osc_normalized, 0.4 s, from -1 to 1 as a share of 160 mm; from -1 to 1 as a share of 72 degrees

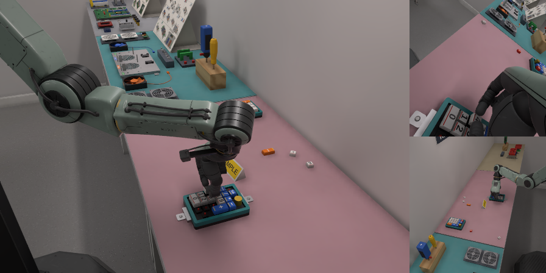R 616 9 37, 5 -10 -99, -41 91 -11, 4, tips 22 39 128, 25 70 131, 8 54 76, -14 52 68. Base. Camera 693 -621 603, -12 83 -54, 99 14 0

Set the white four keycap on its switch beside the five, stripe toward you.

[0.003, 0.001, -0.067, 0.001, -0.001, 0.002, 1.00, 0.000, 0.000, 0.000, 0.000, 0.000, 0.000, 0.000, 0.000, 0.000, 0.000, 0.000, 0.000, 0.000, 0.000, 0.000]
